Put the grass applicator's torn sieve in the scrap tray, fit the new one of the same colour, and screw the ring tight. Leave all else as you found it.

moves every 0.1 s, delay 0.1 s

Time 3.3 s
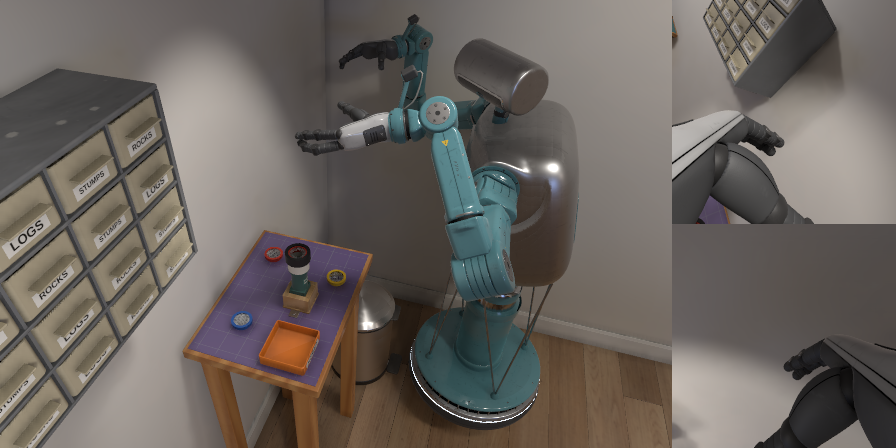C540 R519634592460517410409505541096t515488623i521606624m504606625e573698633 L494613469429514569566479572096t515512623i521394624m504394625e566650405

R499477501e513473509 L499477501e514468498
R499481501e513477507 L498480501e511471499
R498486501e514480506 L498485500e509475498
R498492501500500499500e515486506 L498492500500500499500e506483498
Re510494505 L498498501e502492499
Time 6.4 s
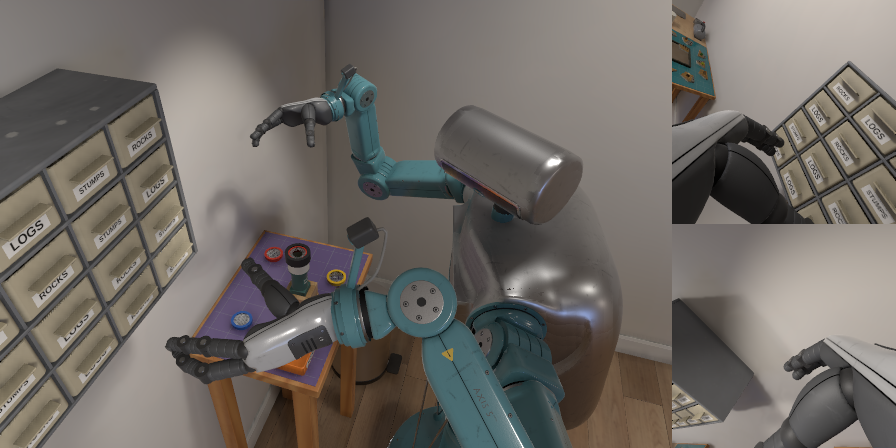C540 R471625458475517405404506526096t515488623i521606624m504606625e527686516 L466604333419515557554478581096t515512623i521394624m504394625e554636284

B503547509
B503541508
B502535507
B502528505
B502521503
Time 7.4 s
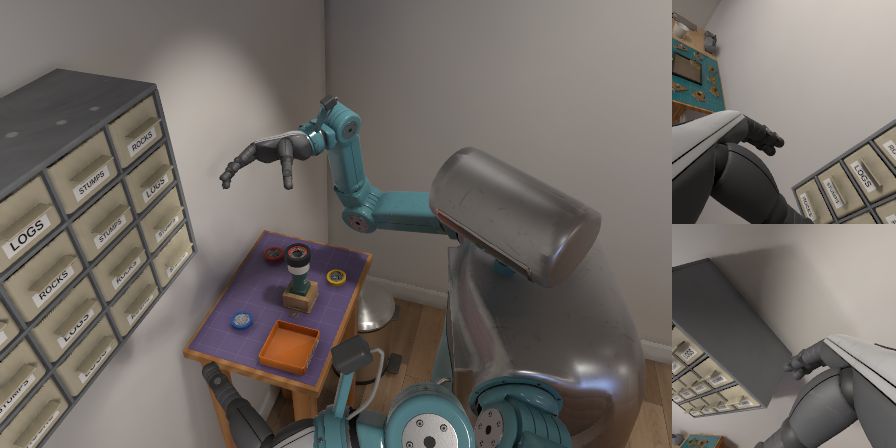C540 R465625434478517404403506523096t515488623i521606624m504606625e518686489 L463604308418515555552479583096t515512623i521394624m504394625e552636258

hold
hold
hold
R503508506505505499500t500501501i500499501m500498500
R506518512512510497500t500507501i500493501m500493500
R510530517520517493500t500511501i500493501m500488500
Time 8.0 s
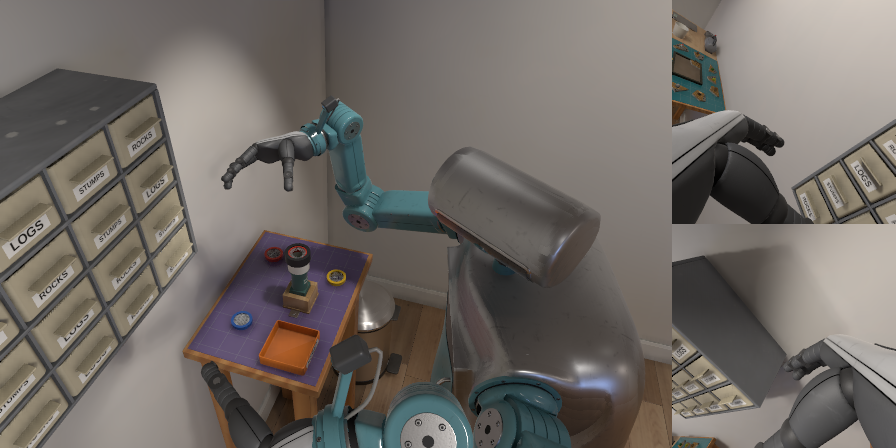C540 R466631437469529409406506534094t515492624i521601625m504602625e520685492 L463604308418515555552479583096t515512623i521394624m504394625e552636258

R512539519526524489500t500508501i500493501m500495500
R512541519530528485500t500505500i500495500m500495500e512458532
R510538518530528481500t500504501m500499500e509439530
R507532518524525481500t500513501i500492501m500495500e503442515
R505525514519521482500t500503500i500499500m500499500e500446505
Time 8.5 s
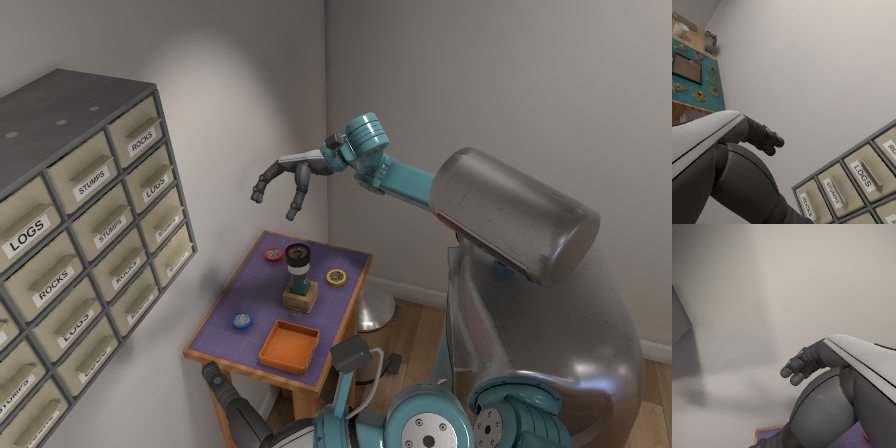C540 R471651447452573451431503573077t515502625i521593626m504595625e525663505 L463603308418515555552479583096t515512623i521394624m504394625e552635258

R504523510516519482500t500497499i500501500m500499500e504440504
R504524511514519481500e506437498
R505527515513520478500e505441490 Le500500500
R505530517512521476500e500449482
R505536520511522475500e496463480
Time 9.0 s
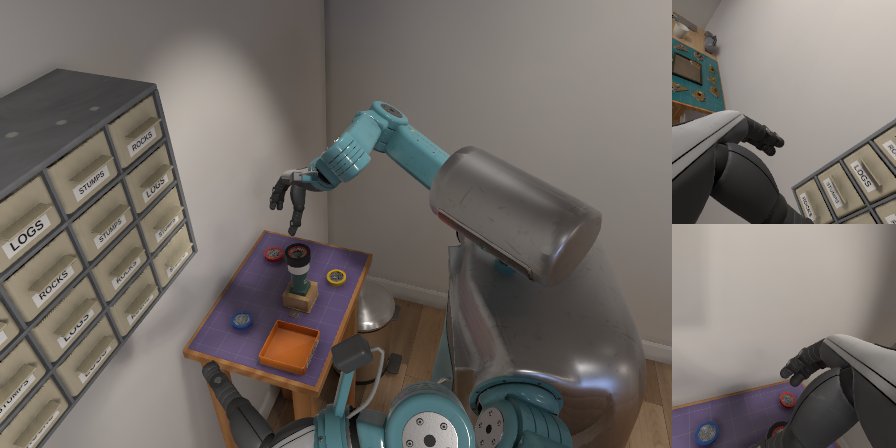C540 R474666456473596488464502593079t515500624i521594626m504594625e526633502 L463604308418515555552478583096t515512623i521394624m504394625e552636258

R505540522509521475500e491478479
R504535519505516481500e493490487
R503525512502509489500e497495494
R502513505e499497497
R501505501501500499500
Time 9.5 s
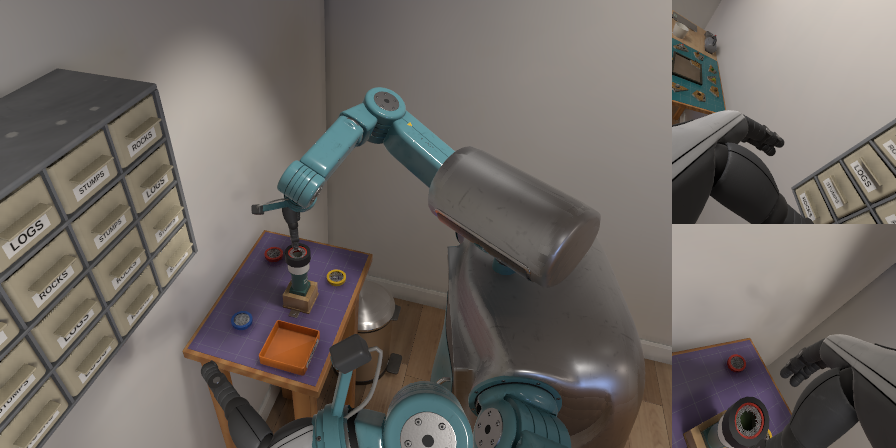C540 R477681464500600500488500599079t515500624i521594626m504594625e524627496 L463604308418515555552479583096t515512623i521394624m504394625e552635258

hold
hold
R500508501t500505500i500496500m500495500e500499499
R501517503e502498501
R502524504m500495500e501497499
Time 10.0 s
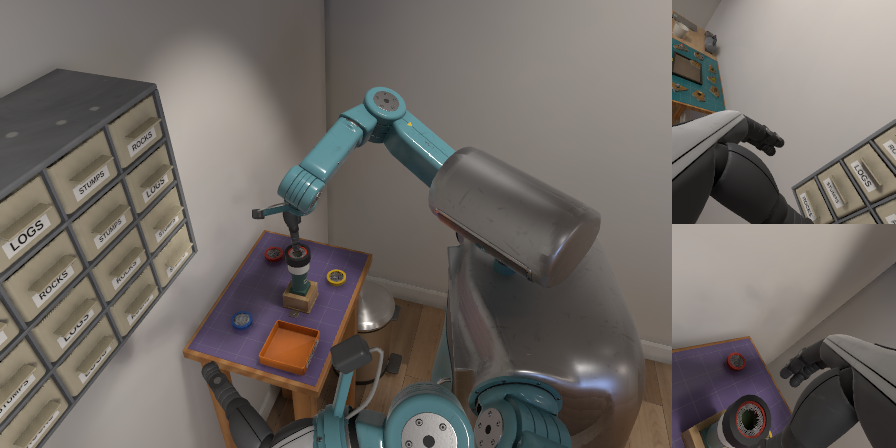C540 R477685465500600500487500599073t515503624i521591626m504590625e524626496 L463604308418515555552478583096t515512623i521394624m504394625e552636258

R502526504t500504500m500499500e499499498
R501527503t500512500i500494500m500496500e497505500
R501527502t500503500i500496500e495511501
R501523501t500505500i500492500m500492500e495510500
R500516500t500504500i500491500m500495500
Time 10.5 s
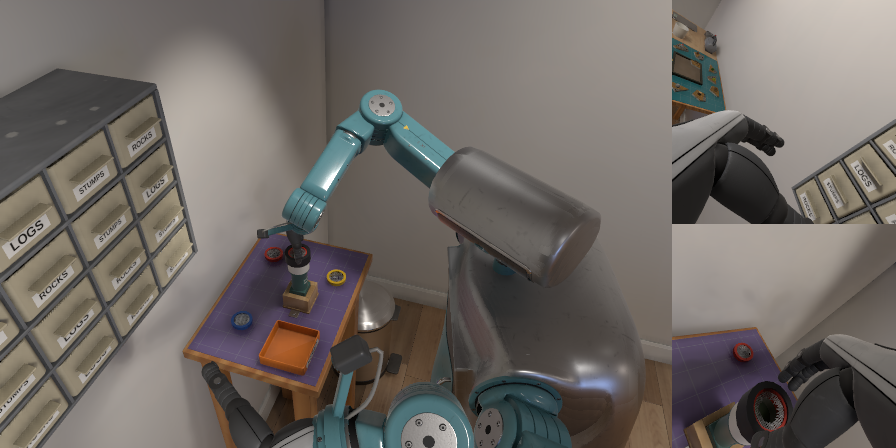C540 R478699466500600500487500599058t515511624i521584626m504583625e522629496 L463604308418515555552478583096t515512623i521394624m504394625e552636258

R500508500t500499500i500496500m500495500
Rt499500500i500500499m500498500
Rt501516499i500492499m500495499
Rt502532494i499482497m500491498
Rt503542489i499474495m500487497
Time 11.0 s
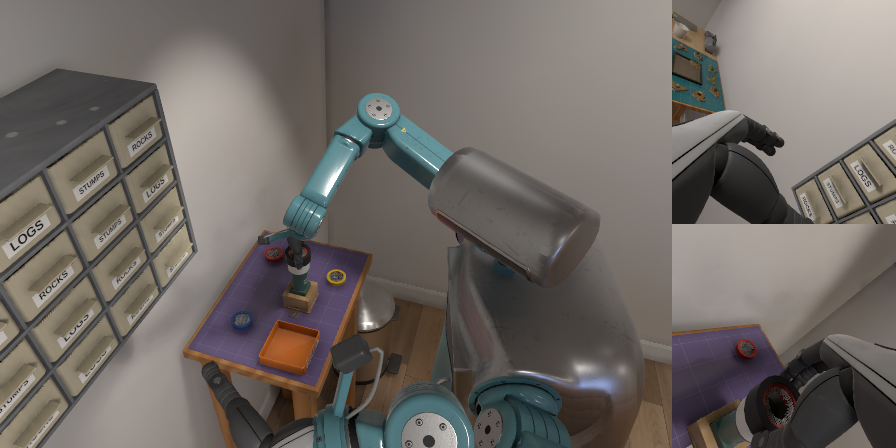C540 R478701466500600500487500599053t516513624i521581625m504581625e522630496 L463604308418515555552478583096t515512623i521394624m504394625e552635258

Rt503540489
Rt503540488i499472494m501484496
Rt503537490i499474495m501485497
Rt502533492i499478496m501487497
R500501500500496500500t501528494i499481497m500489498
R500501500500491500500t501523496i499485498m500491498
R501501501500487500500t500518497i499488499m500493499
R501501501500484500500t500516498i500489499m501494499
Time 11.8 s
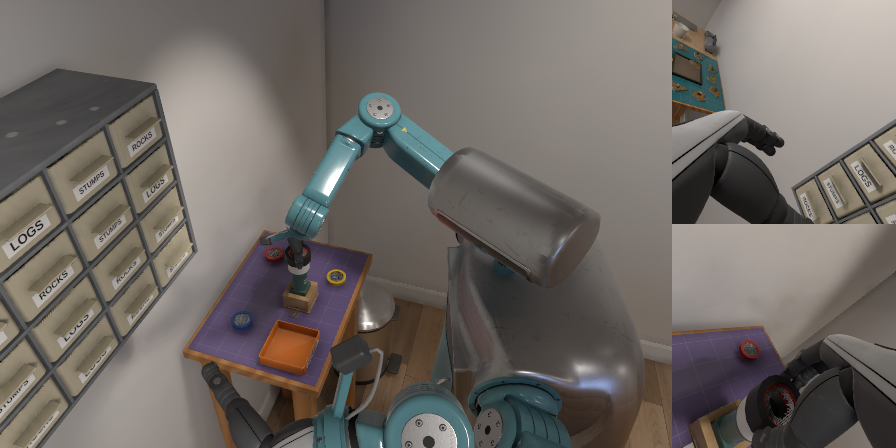C540 R478701466500600500476500597053t516513624i521581625m504580625e524630498 L463604308418515555552478583096t515512623i521394624m504394625e552636258

R500501500500480500500t499515498i500490499
R500501500500475500500t500521497i499486499m501492499
R500501500500468499500t501530494i499481497m500489498e521499519
R501501501500462499500t501534492i499479496m500488497
R501501501500455500500i499479496
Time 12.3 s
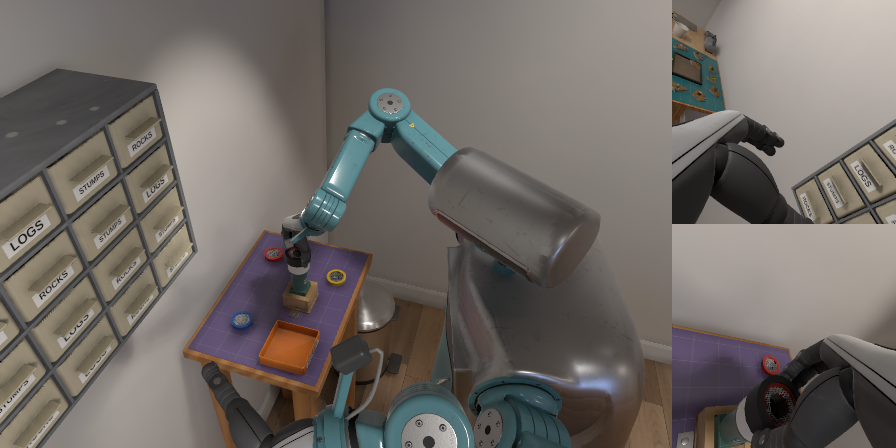C540 R478701466500600500432500573052t516513624i521580625m504580625e533631507 L463604308418515555552478583096t515512623i521394624m504394625e552635258

R501501500499449500500t501533492
R501501500499446500500t501531493i499480497m501489498
R501501501500447500500t501529494i499481497m501490498
R500501501500452500500t500527495i499483498
R500501501500456500500t500524496i499484498m501491498
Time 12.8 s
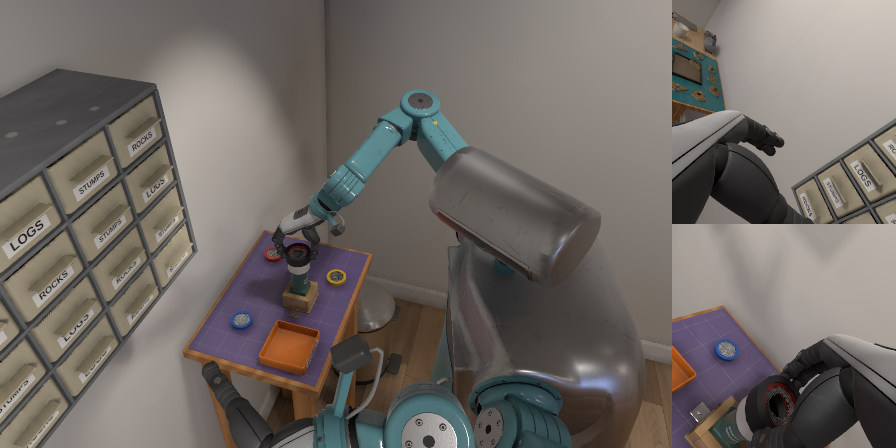C540 R478700466500600500401500490052t516513624i521581625m504580625e553641520 L463604308418515555552478583096t515512623i521394624m504394625e552636258

R500501501500458500500t500522496i500486498m501492498
R500501501499459500500t499521497
R500501501499459499500
R500501501500457499500t500525496i499484498m500491499
R500501500500454500500t501528494i499483497m500490498
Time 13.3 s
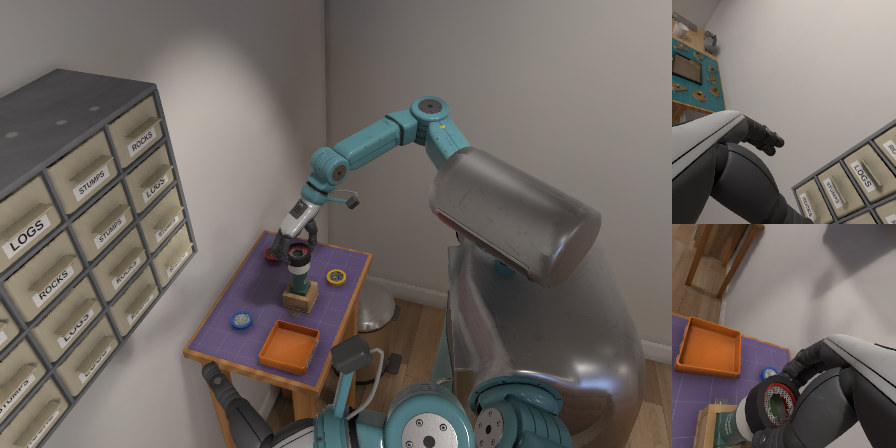C540 R478700466500600500430500429053t515512624i522580625m504580625e554645521 L463604308418515555552478583096t515512623i521394624m504394625e552635258

R500501500500451500500t501529494i499482497
R499501501500449499500
R499501500500447499500m501489498e458500479
R499501500500446500500
R500501500501446500500
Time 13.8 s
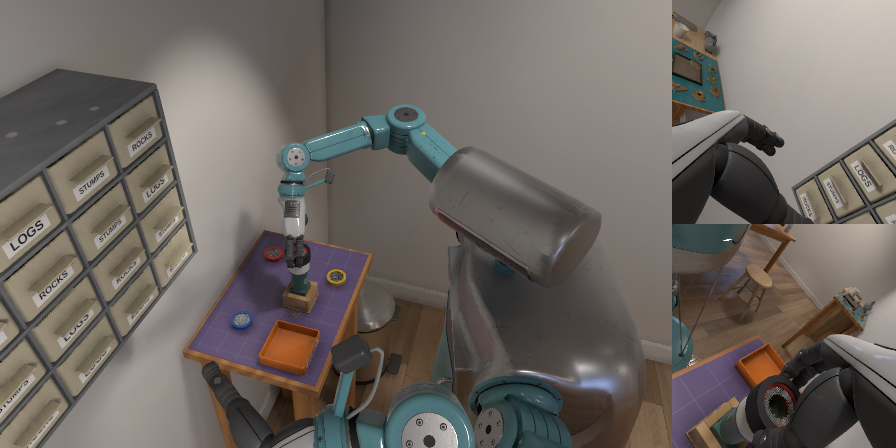C540 R478700466500600500523500403052t515513624i522580625m504580625e535647513 L463604308418515555551478583096t515512623i521394624m504394625e552635258

R500501500501446500500t502527495e460501469
R500501500501446499500
R500500500501446499500t502526495i498483498m500490498e467498467
R500500500500451500500t501514498i499492499m500495499
R500501499500459500500t499500500i501500500m501500500e483492478
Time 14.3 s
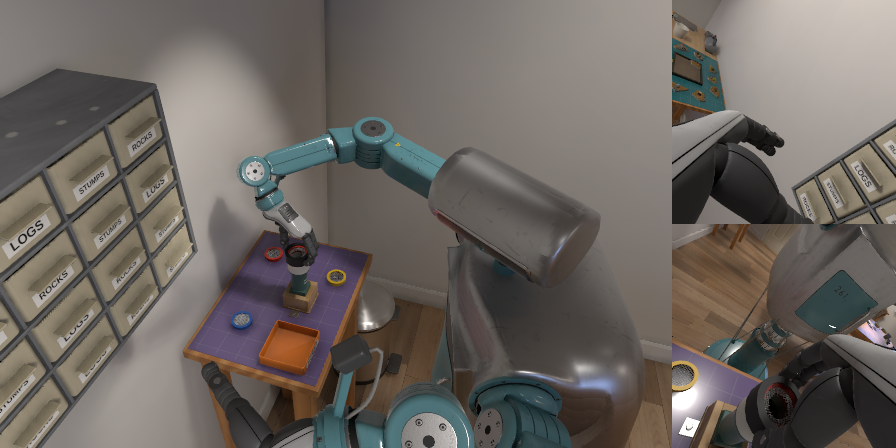C540 R478700466500600500590500456053t515513624i522580625m504580625e518647497 L463604308418515555551478583096t515512623i521394624m504394625e552635258

R500501499501480500500t500499500i501501500m500501500
R500500500501507500500t500499500i500502500m500502500e501493500
R500501500500530500500t500499500i500502500m500503500
R500500500500545500500t500498500i500503500m500503500
R500500500500552500500t500494500i499506500m500506500
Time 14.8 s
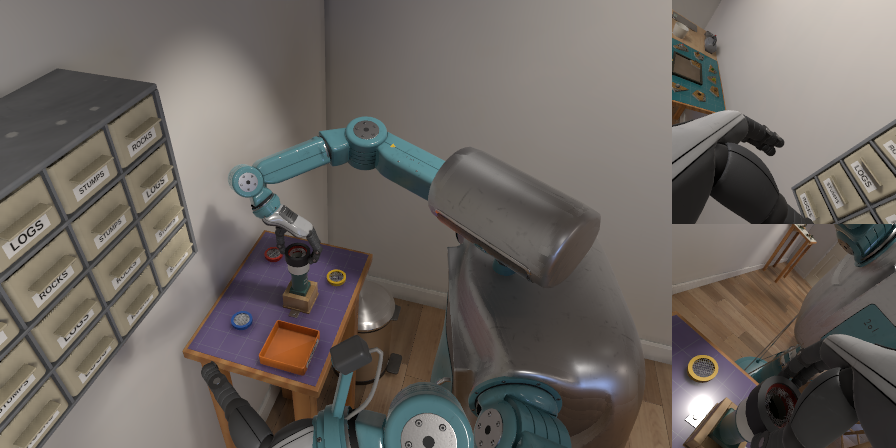C540 R478700466500600500584500445059t515509624i522583625m505584625e520645500 L463604308418515555552479583096t515512623i521394624m504394625e552635258

R500500501500554500500t500496500i499504500m500504500
R500500501499554500500t500498500e538500532
R500499500499554500500
R500499500500554500500
R500499500500554500500e543497523
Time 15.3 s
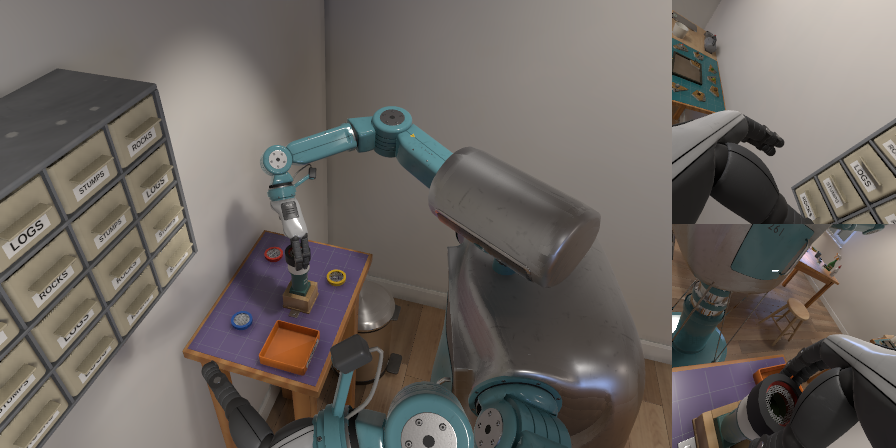C540 R478700466501600501499501400067t515506624i521587625m504588625e540646515 L463604308418515555552478583096t515512623i521394624m504394625e552636258

R500499500499552501500
R500499499499548501500
R500500499499544500500e525493507
R500500500499542500500
R501500500500541500500e511498503
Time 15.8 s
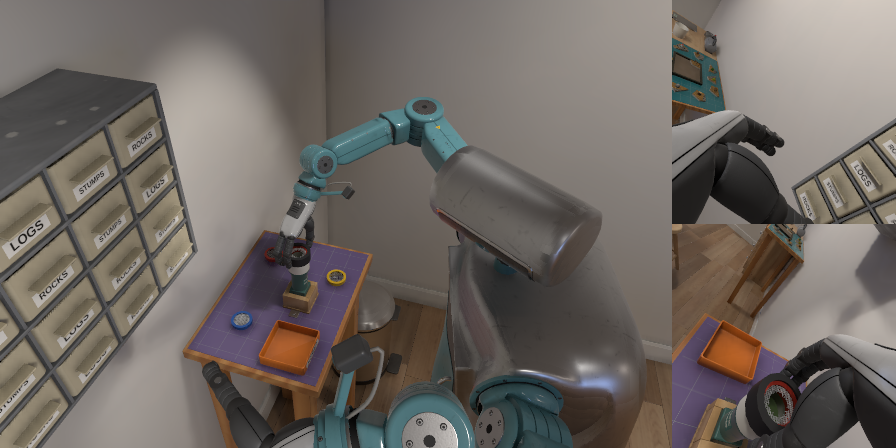C540 R478701466500600500423500436067t515506624i521587625m504588625e555642521 L463604308418515555552478583096t515512623i521394624m504394625e552636258

R501500500500541500500
R499500500500542500500
R498499500500543500500
R498499500500547501500
R499500500500552501500
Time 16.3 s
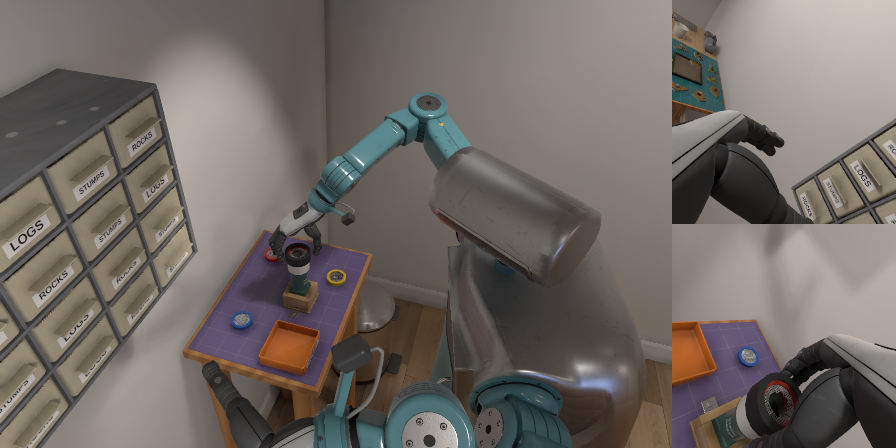C540 R478700466501600500400501500067t515506624i521587625m504588625e550640519 L463604308418515555552478583096t515512623i521394624m504394625e552635258

R500500500500554500500e456480473
R500500500500555500500
R499499500500555500500e455486464
R500500500500554500500t500502500i500498500m500498500
R500501500500547500500t500505500i500495500m500495500e468496469
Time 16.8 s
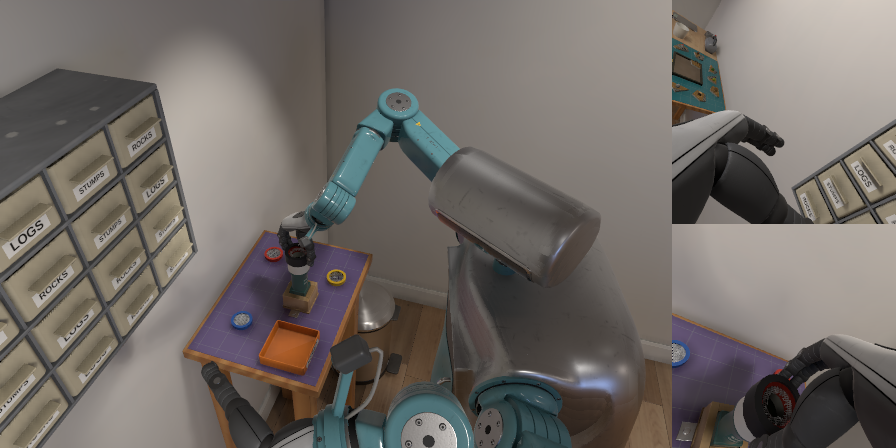C540 R478700466500600500453500588066t515506624i521587625m504587625e528632503 L463604308418515555551478583096t515512623i521394624m504394625e552635258

R500500499501537500500i500495500
R500500499501523499500t500505500i500495500m500495500
R500500500500509499500t500501500i500499500m500499500
Rt501515499i499491499m500496499
Rt503530495i499481497m500491498
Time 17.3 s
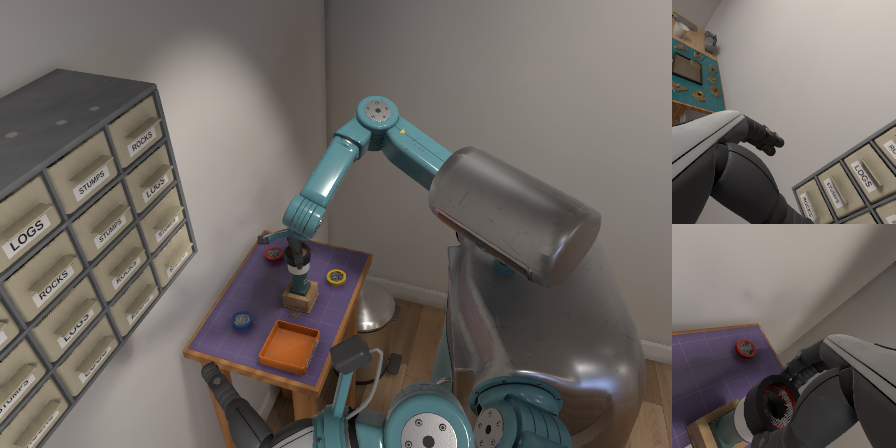C540 R478700466500600500488500599057t515510624i521582625m505582625e522632497 L463604308418515555552478583096t515512623i521394624m504394625e552635258

Rt504540490i499474495m500487497
Rt503534492i499477496m500489498
R500500500500499500500t502531493m500488498
R500500500500490500500t501523496i500483498m500492499
R500500500500477500500t501516498i500487499m500494499
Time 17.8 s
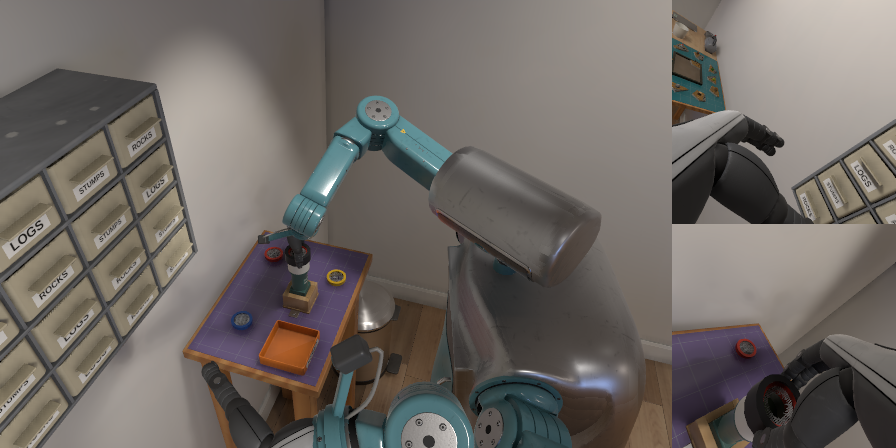C540 R478700466500600500478500597052t515513625i521581625m504580625e523632498 L463604308418515555552478583096t515512623i521394624m504394625e552635258

R500500500500463500500t501512498i500491499m500496499e522499522
R500500500499452500500t500508499i500493499m500497499
R500500500499447500500t500506500i500494500m500498500e540507534
R501500500500446500500t500508500
R501500500500446500500t500512499i500492500m501497500
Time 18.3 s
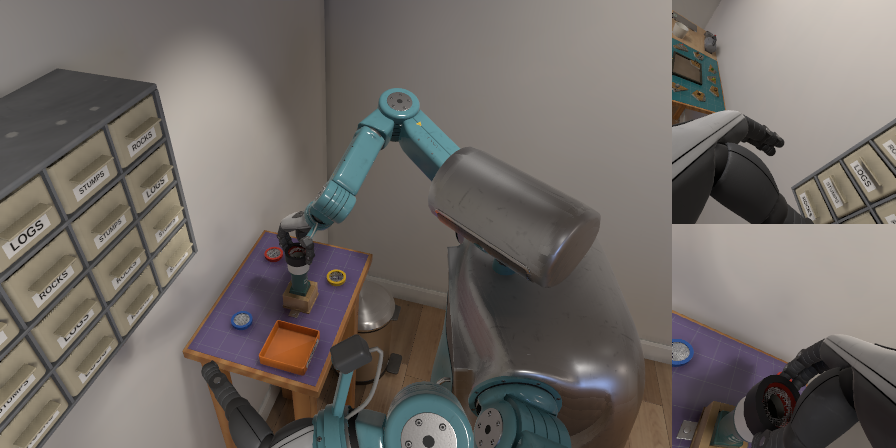C540 R478700466500600500410500543054t515512625i521582626m504581625e540635512 L463604308418515555552479583096t515512623i521394624m504394625e552636258

R501501500500446500500t501517498i499488499m501494499e544520526
R500501500499449500500t501519497i499486498m501493499
R500501500499454499500m500493499
R501501500500456499500t501516498i500488499m500494499
R500500500500457500500t501514498i500489499m500495499
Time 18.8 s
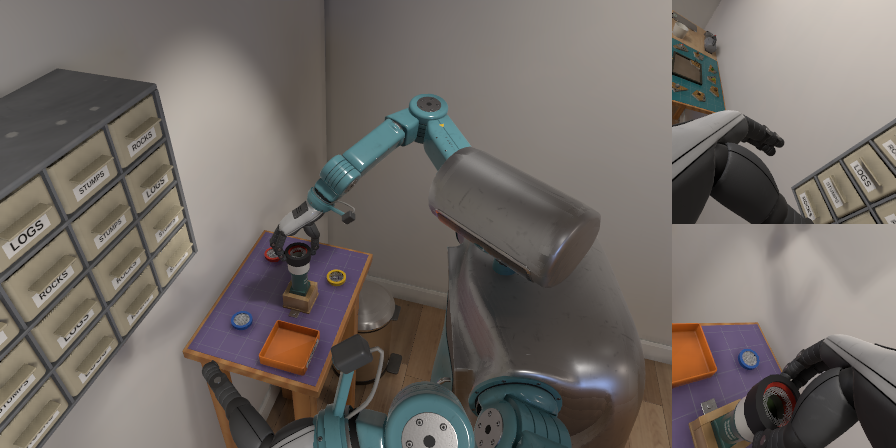C540 R478700466500600500406500465053t514513624i521581625m504580625e556643521 L463604308418515555552478583096t515512623i521394624m504394625e552636258

R500500501500458500500t501512499i500491499
R500501501500457500500m500496499
R500501500500456500500t500512499
R500501500500453500500
R501500500501449500500t500513499i500490499e466499486
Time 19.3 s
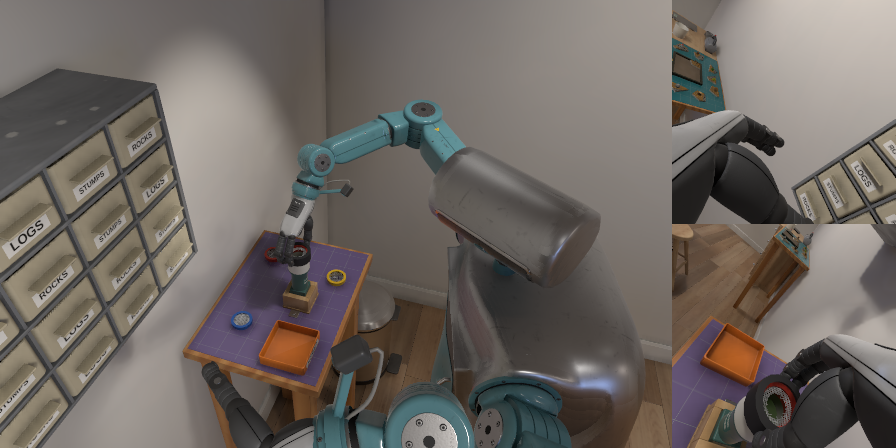C540 R478700466500600499469499405053t514512624i521581625m504580625e549646520 L463604308418515555552479583096t515512623i521394624m504394625e552635258

R501500500501446500500t500514499
R500500500501446500500
R500500499500446500500e456501472
R500501499500445500500t501514498i499489499
R500500500501445500500
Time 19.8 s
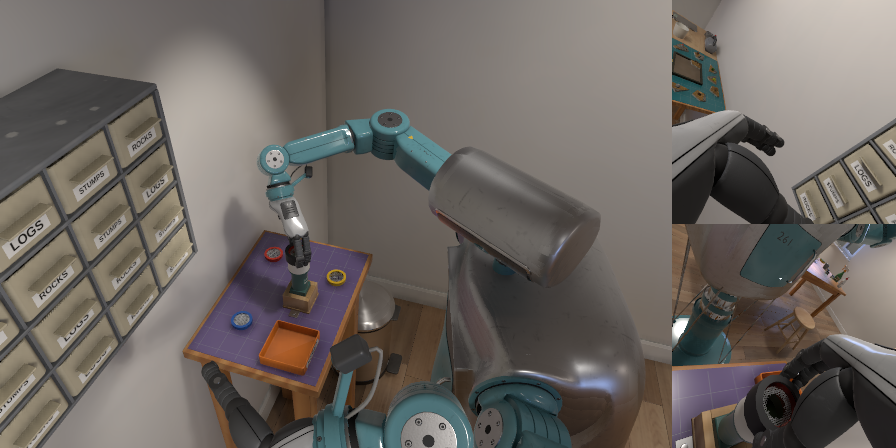C540 R478700466500600499555499416053t514512625i521581625m504580625e527647507 L463604308418515555551478583096t515512623i521394624m504394625e552635258

R500500500501446500500e469497468
R500500500501449500500t501509500i500494500m501497500
R500500500501458500500t500502500i500499500m500499500e482493477
R500500500501475500500t500499500i500501500m500501500e491490486
R500500501501501500500t500499500i500502500m500502500
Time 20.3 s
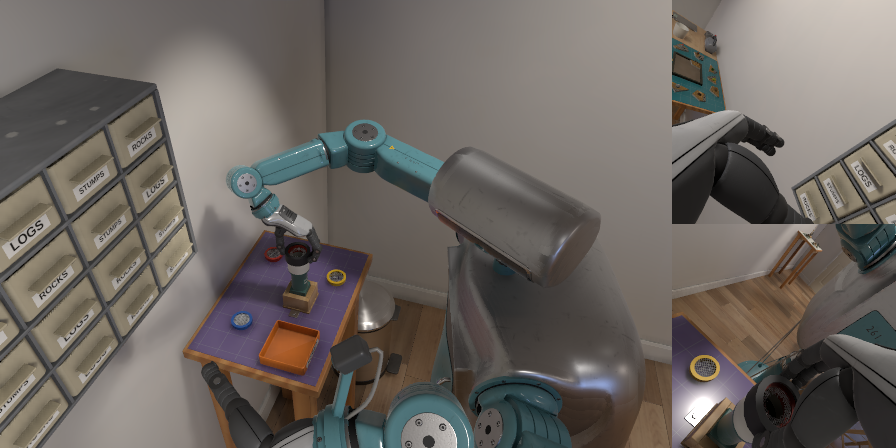C540 R478700466501600500598499480056t514511624i521582625m504581625e516644494 L463604308418515555551478583096t515512623i521394624m504394625e552635258

R500500501500526501500t500498500i500502500m500503500
R500501501500543501500t500498500i500503500m500503500e519502523
R501500501500551500500t500496500i500504500m500505500
R501499500500554500500t501497500
R500500500499554500500i500502500
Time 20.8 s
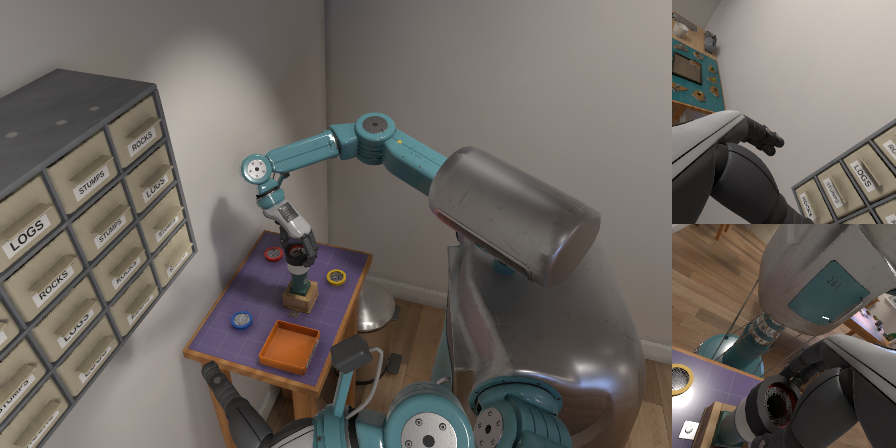C540 R478700466500600501559501419064t514507624i521586625m504586625e526645506 L463604308418515555552478583096t515512623i521394624m504394625e552635258

R500500500499554500500e542499531
R500499500500554500500
R500499500500554501500
R500500500499553501500e541496519 Le500500500
R500500500499548501500
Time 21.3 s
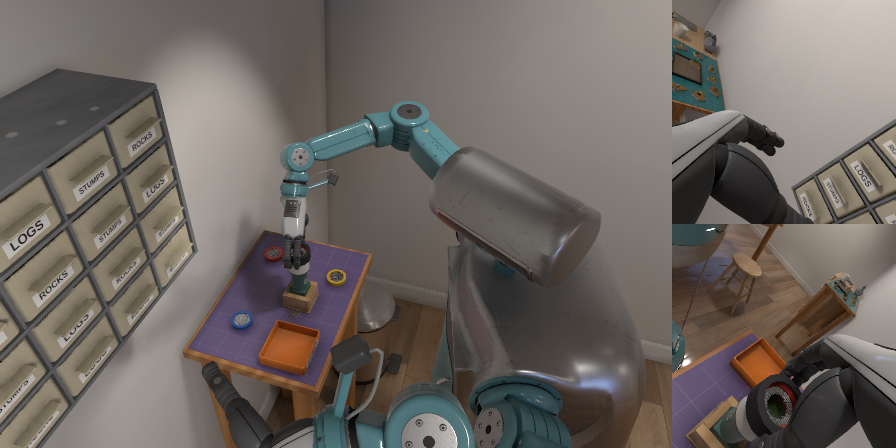C540 R478700466500600501465501406066t515506624i521587625m504587625e548644519 L463604308418515555552479583096t515512623i521394624m504394625e552636258

R500499499499544500500
R500499499499542500500
R500500499500541500500
R501500500500541500500e505502502
R500500500500543500500
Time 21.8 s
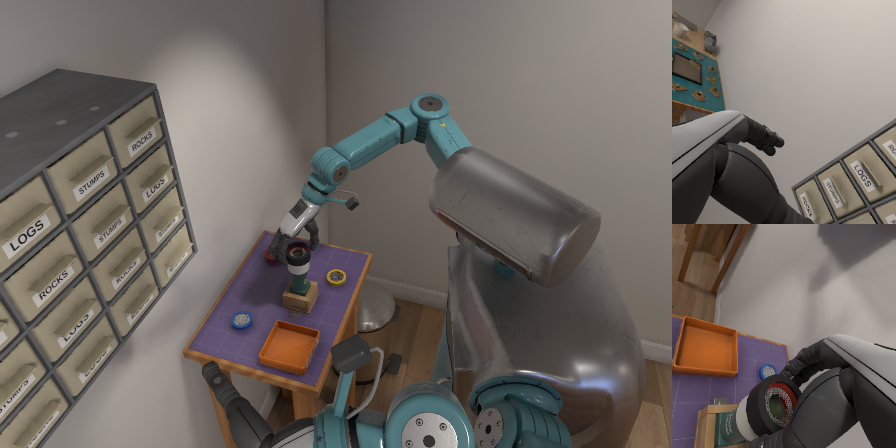C540 R478700466501600500406501465066t515506624i521587625m504587625e556643521 L463604308418515555552478583096t515512623i521394624m504394625e552635258

R499500501500545500500
R498499500500548501500
R499499500500552501500
R499500500500554501500
R499500500500555500500e453481468
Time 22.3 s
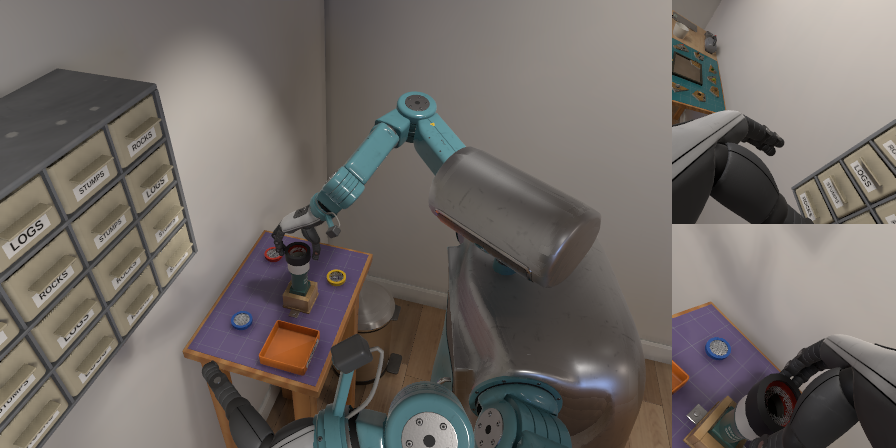C540 R478700466500600500415500553066t515506624i521587625m504587625e542638515 L463604308418515555551479583096t515512623i521394624m504394625e552635258

R499500500500555500500
R500500500500555500500t500501500i500499500m500499500
R501500500500548499500t500505500i500495500m500495500
R500500500500538499500e477495475
R500500499501524500500t500505500i500495500m500495500e487490482
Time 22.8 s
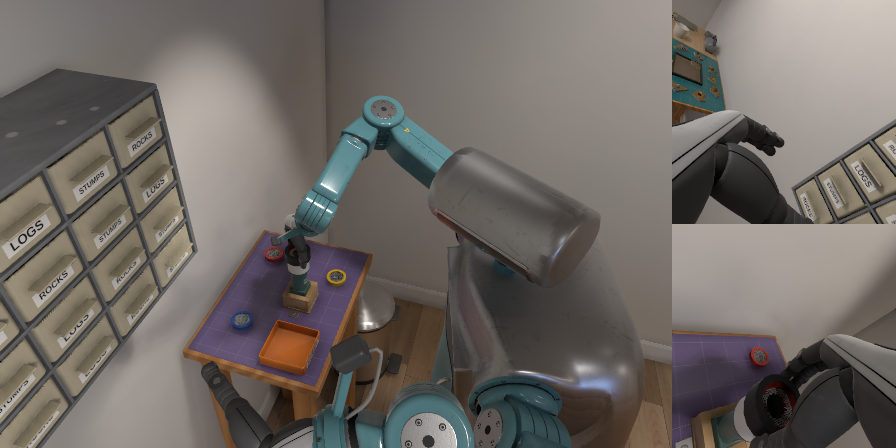C540 R478700466500600500479500598059t515510624i521583625m504583625e523633499 L463604308418515555551479583096t515512623i521394624m504394625e552635258

R500500499t500504500i500496500m500496500
R500501500500493500500t501510500i500494500e504495502
R500501501499478499500t502525496i499484498m500493499
R500500500500464499500t503538490i499476495m501489497
R500500500500453500500t503534492i499477496
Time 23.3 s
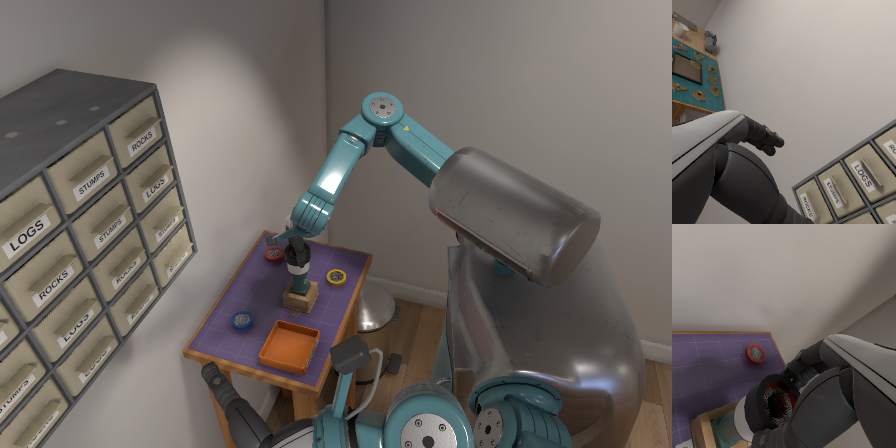C540 R478700466500600500459500591052t515514624i521581626m504580625e526631501 L463604308418515555552478583096t515512623i521394624m504394625e552636258

R500500501499447500500t502530493i499478496m501489498
R500500501499446500500t501523496i499483498m500492499
R500500500500446500500t500517497i500487498m500494499e546517532
R501500500500446500500t500512499i500490499m500496500
R500500500500449500500t500509499i500493499
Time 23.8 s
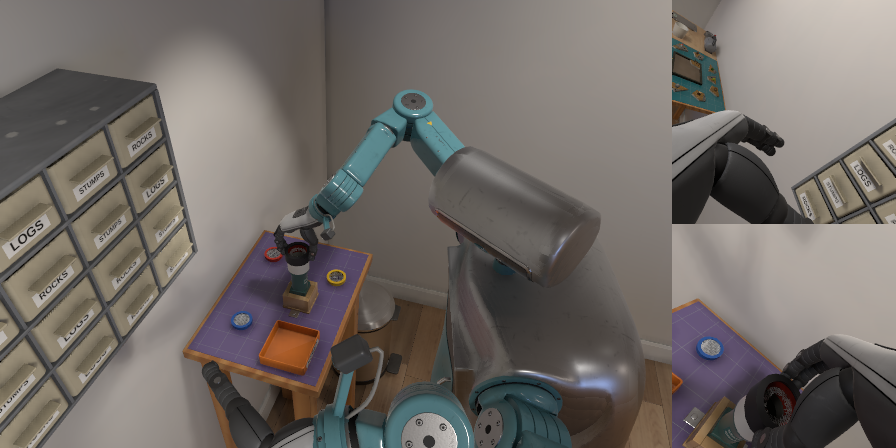C540 R478700466500600501400500507053t515513625i522581625m504580625e549639518 L463604308418515555552478583096t515512623i521394624m504394625e552636258

R500501500499453500500t500506500i499494500m501498500e527511512
R500501500499456500500t499506500i499495500
R500500500500458500500i500494500
R500500500500458500500t500511499i500492499m500496499
R500501501500457500500t501517498i500488499m500494499e489515499 Le501500500
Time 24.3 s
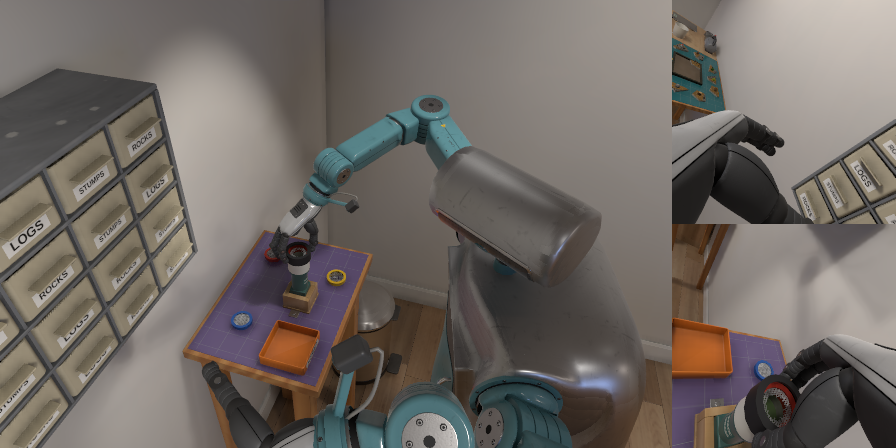C540 R478699466500600500420500440054t514512625i521581626m504580625e556644521 L463604308418515555552478583096t515512623i521394624m504394625e552636258

R500501501500454500500t501520497i499487498
R501500500500451500500t501519497
R501500500500448500500t501516498i499489499
R500500499500446500500t501513498i500490499m501495499
R500500499500446500500t500511499i500491499m501496499
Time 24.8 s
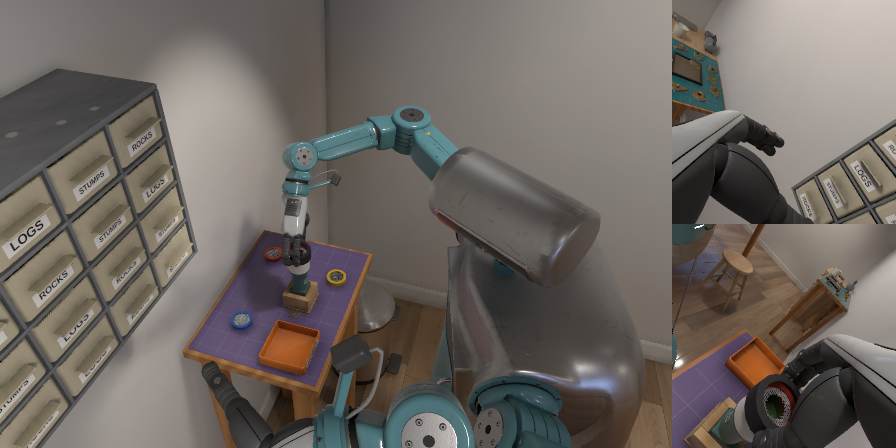C540 R478699466500600499508499400053t515512624i521581625m504580625e540649516 L463604308418515555552478583096t515512623i521394624m504394625e552635258

R500500500501446500500t500510499i500492499
R500500500501445500500e460498469
R500500500501445500500t501512499e464492467
R500500500501446500500t501513499
R500500500501449500500i499492500e477493472
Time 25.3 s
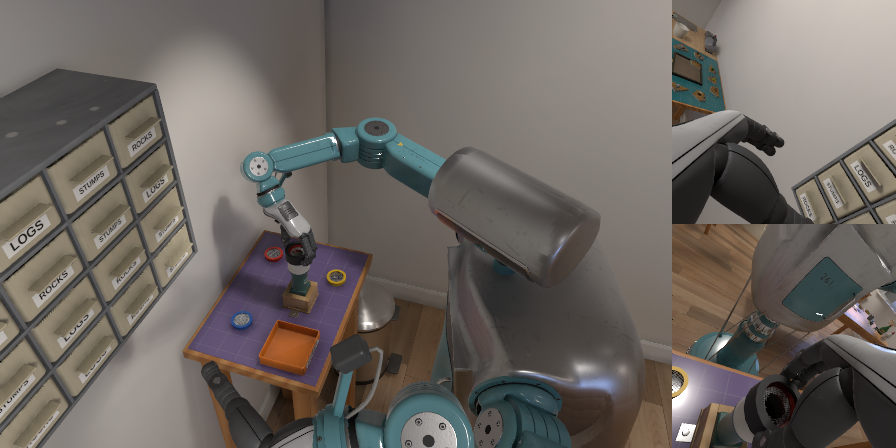C540 R478699466500600500588500452053t514512624i522581625m504580625e520648500 L463604308418515555551478583096t515512623i521394624m504394625e552635258

R500500500500458500500e483487477
R500499501500470500500
R500497501501485500500
R500494501t501514499i500491499e500492497
R500490500e501490498
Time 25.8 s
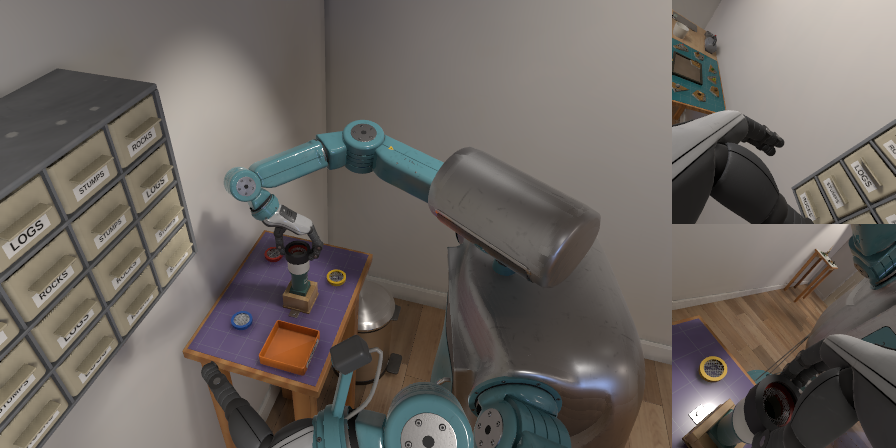C540 R478698466501600500599500487053t515512624i521581626m504580625e515644493 L463604308418515555552479583096t515512623i521394624m504394625e552635258

R500488499e502488498
R500490500e501490498
R500493500t501513499e501494499
R500496500e501495499
Re501499500
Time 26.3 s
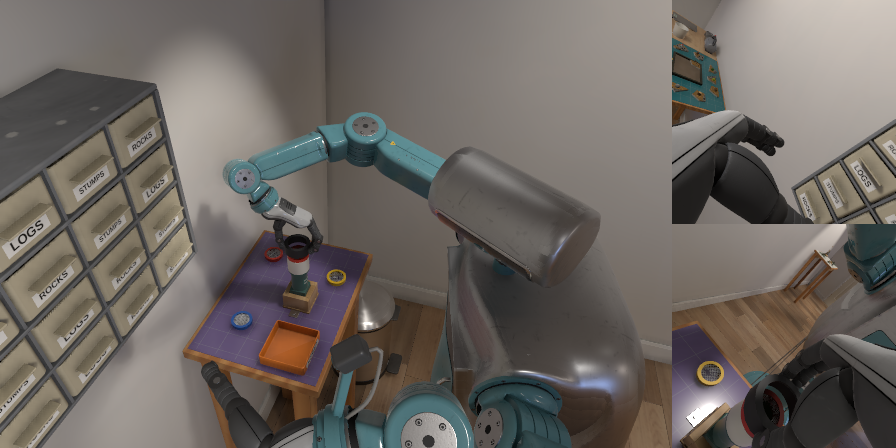C540 R478694466500600500599500487053t515512625i522580626m504580625e516639492 L463604308418515555552478583096t515512623i521394624m504394625e552635258

hold
hold
hold
R495498503500508500500
R489495507500518500500
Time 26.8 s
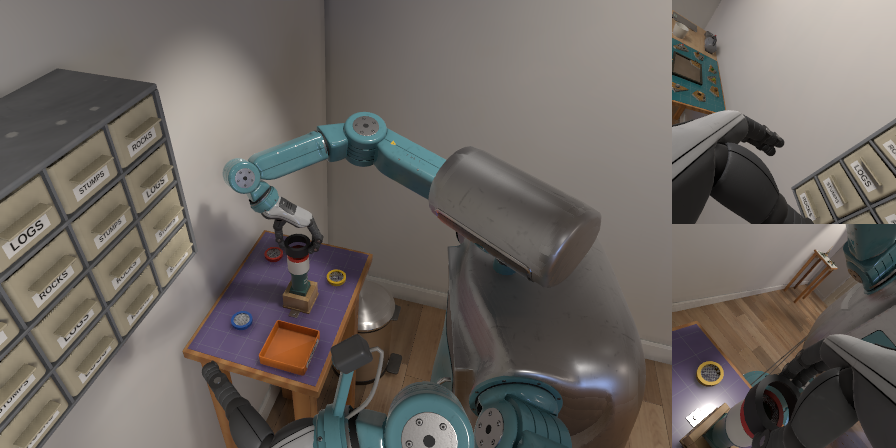C540 R477693467500600500598500482053t515512625i522580626m504580625e516640492 L463604308418515555552478583096t515512623i521394624m504394625e552635258

R483494511500529500500
R480495513500537500500e501501501
R480496513500542501500t502512499i499492499m500497500
R481496512500545501500
R483500512500546500500
